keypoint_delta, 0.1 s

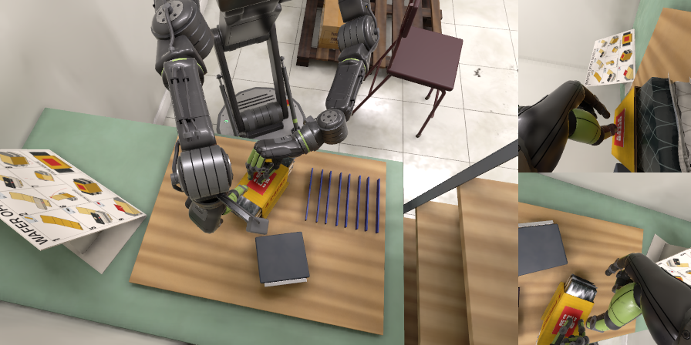R -75 570 153, 30 85 43, -59 53 -61, 54, tips 15 -1 124, 15 94 125, 6 43 74, -10 40 66, -22 39 59. L -25 653 251, -44 64 -63, 89 38 -23, 5, tips 18 -32 125, 16 -58 126, 6 -44 75, -10 -40 66, -21 -39 59. Base. Camera 797, -2 93 37, 100 2 0

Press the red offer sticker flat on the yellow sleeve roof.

R500500500497502497502497502t500500500i500500500m500500500r500500499l500500499 L491506488496498502504501500t498498500i500500500m500500500r500500500l500500500 B500500500
